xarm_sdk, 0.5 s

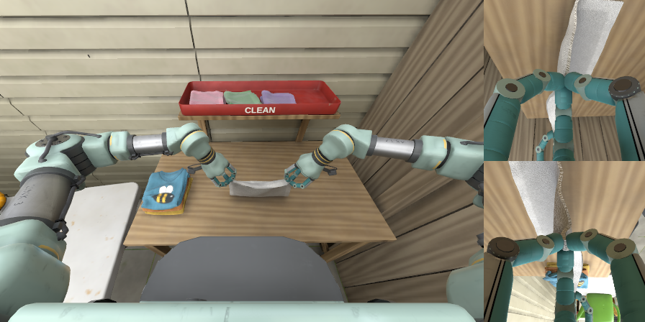R 468 -192 183, 9 38 -92, -83 54 14, 3, tips 0 -9 142, 8 5 143, -8 6 143. L 470 53 184, 7 -37 -93, 84 53 -14, 0, tips 0 8 143, 6 -4 143, -5 -4 142. Base. Head 0 48. Camera 106 -1 703, 67 0 -75, 0 -100 0
right.set_servo_cartesian([468.0, -192.0, 183.3, 171.1, 21.0, -126.5])
right.set_gripper_position(16)
right.move_thumb(0.0, -8.6, 142.4)
right.move_index(7.9, 5.0, 143.1)
right.move_middle(-8.0, 6.0, 142.8)
left.set_servo_cartesian([470.2, 52.8, 184.4, -171.3, 20.4, 125.1])
left.set_gripper_position(0)
left.move_thumb(0.0, 8.4, 142.7)
left.move_index(6.1, -4.2, 143.4)
left.move_middle(-5.5, -4.2, 142.2)
base.move(0.0, 0.0, 0.0)
head.move(0.0, 48.0)

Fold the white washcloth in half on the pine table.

right.set_servo_cartesian([405.4, -191.5, 135.9, 167.8, 18.7, -127.6])
right.set_gripper_position(172)
right.move_thumb(0.0, 14.9, 125.9)
right.move_index(-22.6, -13.1, 113.4)
right.move_middle(22.7, -12.6, 113.7)
left.set_servo_cartesian([408.1, 53.9, 136.7, -168.4, 18.4, 126.2])
left.set_gripper_position(186)
left.move_thumb(0.0, -15.4, 125.8)
left.move_index(-24.6, 14.2, 112.3)
left.move_middle(23.5, 13.7, 113.5)
